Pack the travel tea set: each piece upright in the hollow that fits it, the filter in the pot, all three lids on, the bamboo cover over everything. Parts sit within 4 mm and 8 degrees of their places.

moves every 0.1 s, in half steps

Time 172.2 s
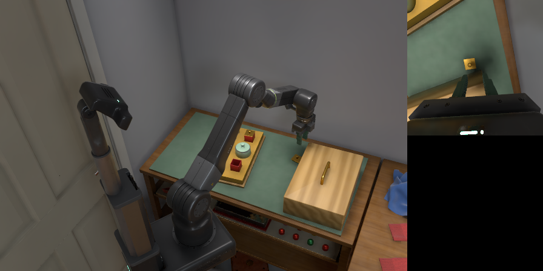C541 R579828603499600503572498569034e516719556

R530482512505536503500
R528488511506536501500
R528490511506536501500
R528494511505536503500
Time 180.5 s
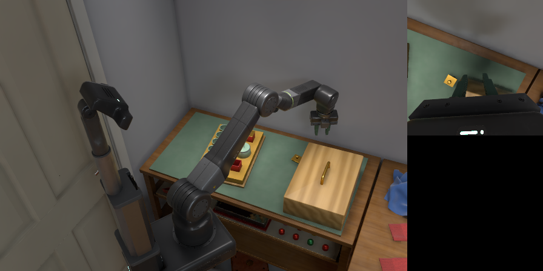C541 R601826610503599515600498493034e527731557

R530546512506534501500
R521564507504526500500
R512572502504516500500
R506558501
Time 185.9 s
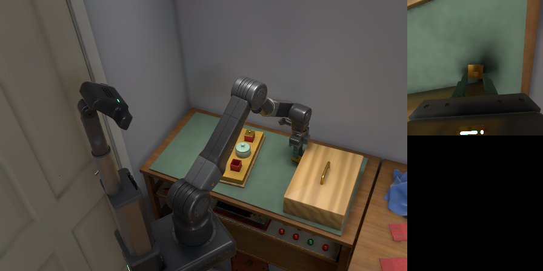C541 R574846600500600500556500583034e517725561

hold
hold
hold
R498514499
R498530499
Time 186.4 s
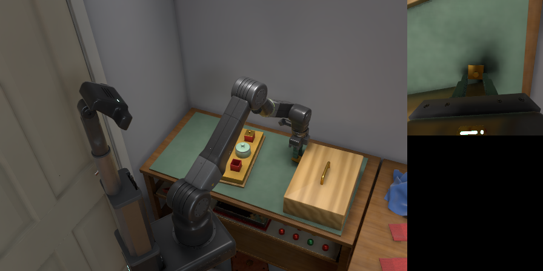C541 R574848600500600500556500583034e518726561

R498530499
R498518499
hold
hold
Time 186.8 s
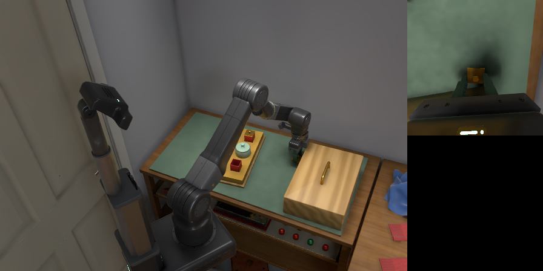C541 R574852600500600500556500583034e519728563

hold
R501498498500500500474
hold
R499500497
hold
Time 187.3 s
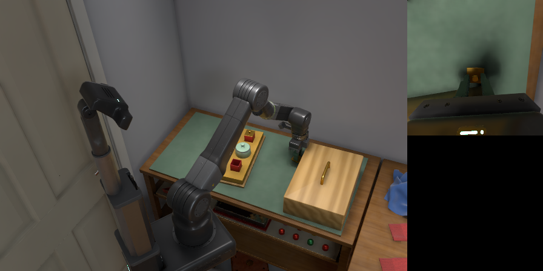C541 R574852600500600500556500583015e519729563

hold
hold
R498482499
R498456499
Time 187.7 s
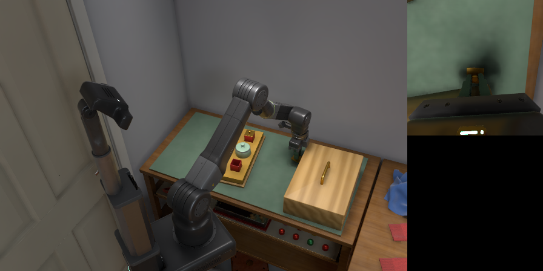C541 R574851600500600500556500583014e519728562

R488428496500504500500
R471414491500514500500
R452418488500524500500
R438440485500532500500
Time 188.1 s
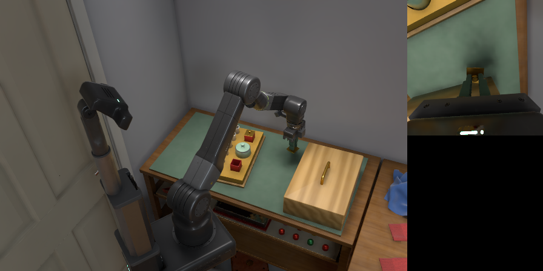C541 R567833599501600500566499575014e511716557

R430462482500536500500
R428476482499536502500
R428486482499536502500
R428492482500536500500
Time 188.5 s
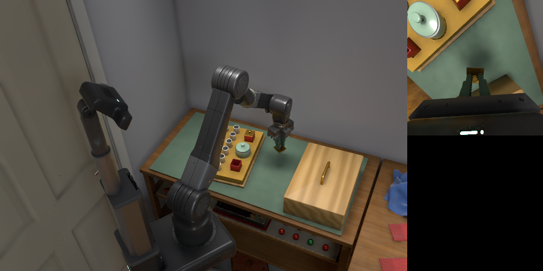C541 R553829596500600500582500557014e501706553

R425496482502536501500
R425498482502536501500
R428498482499538502500
R428498482499538502500
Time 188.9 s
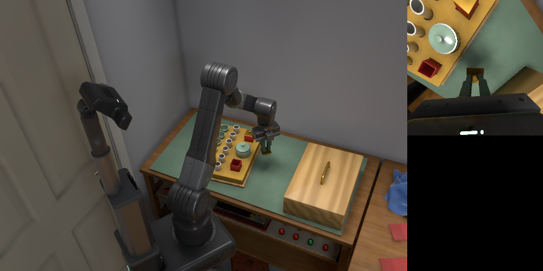C541 R535828592500600500596500529014e492700550

R428498482500536500500
R427500483500536500500
R427500483502536501500
R428500482502536501500
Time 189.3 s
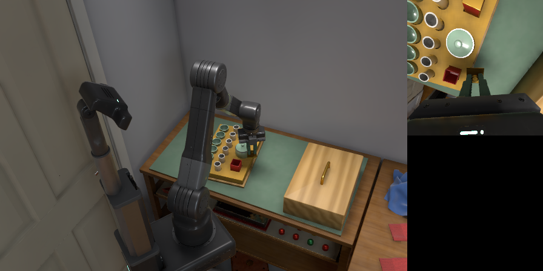C541 R522828590501600500600499505014e484696548

R428500482499536502500
R430500482499536502500
R441502484500530500500
R459502487502520501500
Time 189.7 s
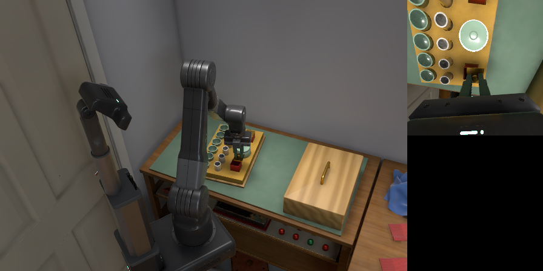C541 R506829586501600500597499478014e476693546

R477502492501512503500
R488504496500508500500
R493504496500504500500
R496500498
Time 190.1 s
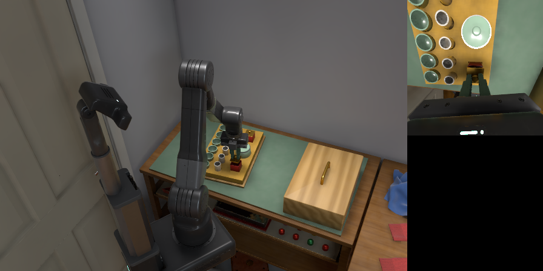C541 R503830586500600500596500473014e474692546

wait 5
R499500497
hold
hold
hold
R501510498
R501520498
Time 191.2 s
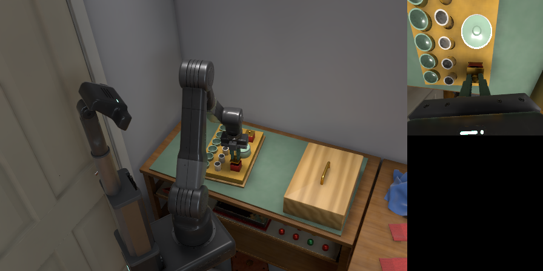C541 R503831586500600500596500473014e474693547

R499522497
R499516497
R499512497
R501508498
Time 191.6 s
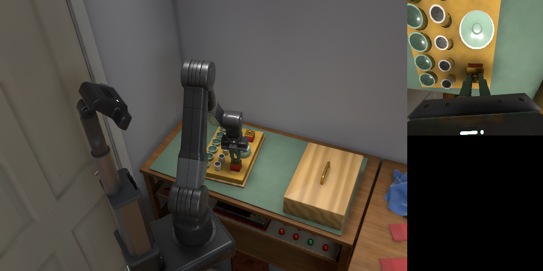C541 R503835586500600500596500473014e475695550

hold
hold
R499500497500500500517
hold
hold
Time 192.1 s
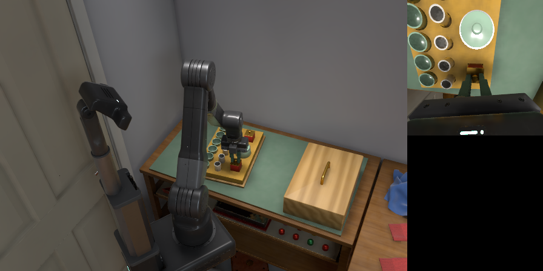C541 R503835585500600500596500473028e475695551

hold
R501494498
R504468497
R510442494
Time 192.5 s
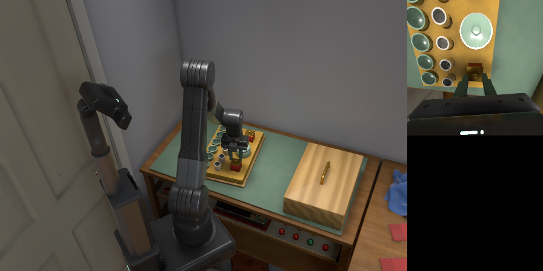C541 R504831586500600500596500473031e475694549

R534426484500502500500
R559424475500504500500
R582442470500506500500
R595464463498506499500
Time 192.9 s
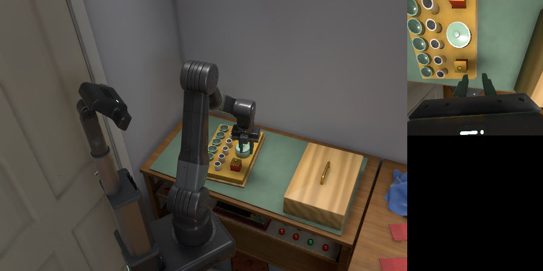C541 R518817580500600501595500470031e477688536

R603482460498506499500
R606492460500506500500
R606498460500508500500
R606500460499508497500
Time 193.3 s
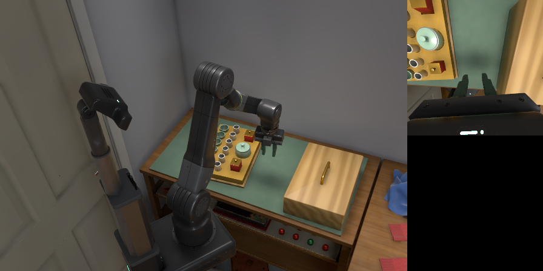C541 R541816571499600500594501465031e488689533

R604500459499506497500
R603500460501506498500
R603500460500508500500
R604500459498508499500
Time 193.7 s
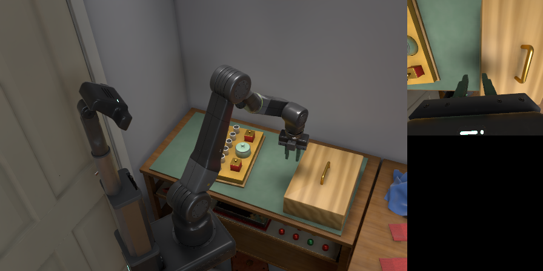C541 R563816563499600500592501460031e501694532

R604498459499508497500
R603500460499506497500
R595502463500506500500
R583504468500506500500
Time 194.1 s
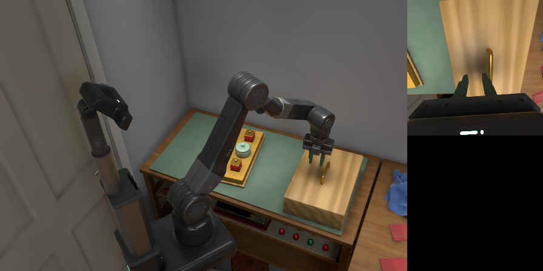C541 R585816554499600500589501455031e514701530

R559502475
R535502485499502497500
R517502493
R508502498500502500500
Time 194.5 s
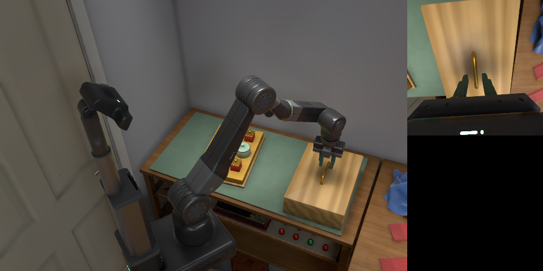C541 R592817551500600500589500454031e520704529

hold
hold
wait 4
R497498501
hold
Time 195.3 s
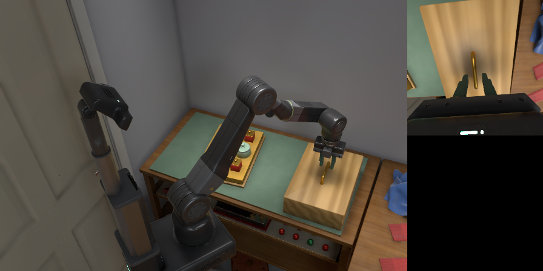C541 R593817551500600500589500454031e520705529

hold
hold
R498516499
R498534499
R498540499
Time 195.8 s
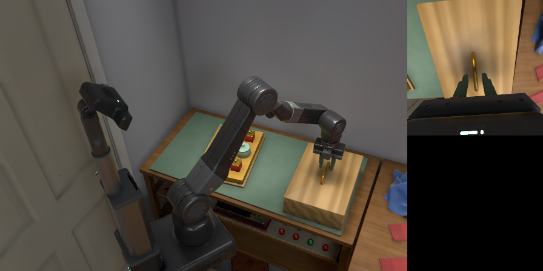C541 R593821551500600500589500454031e522706530

R496536498
R496526498
R498514499501500498500
R498506499
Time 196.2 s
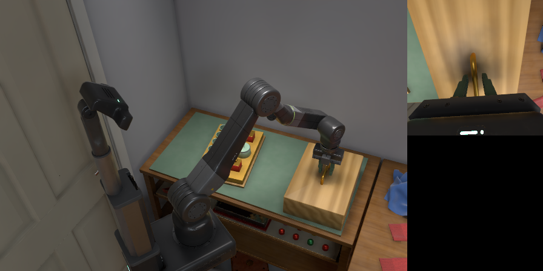C541 R593827551500600500589500454031e524709531

hold
hold
hold
R500498500500500500468
hold
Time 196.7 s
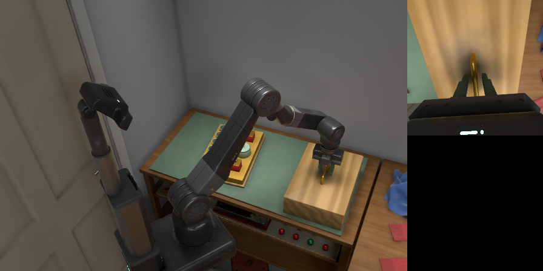C541 R593827551500600500589500454031e524709531

hold
hold
hold
hold
R498484499
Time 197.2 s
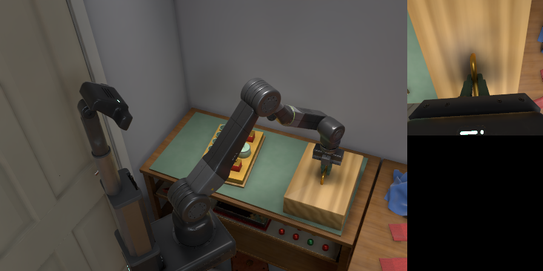C541 R593827551500600500589500454011e524709531

R498456499
R498422499
R495396502
R481392510
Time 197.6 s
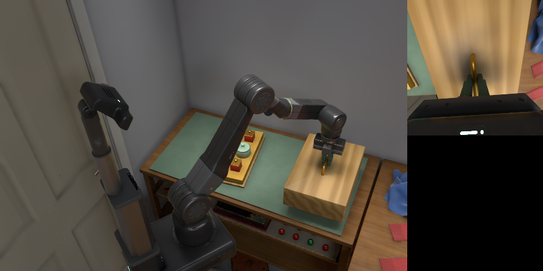C541 R592810552500600500588500453011e519703528

R463402523
R441424538500498500500
R423448549500496500500
R413468555
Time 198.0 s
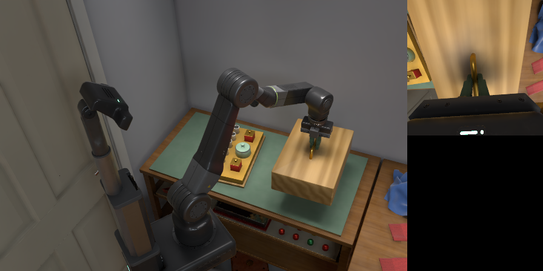C541 R578797561500600500589500455011e506694527

R409482558
R409490558500496500500
R409494558
R408494557
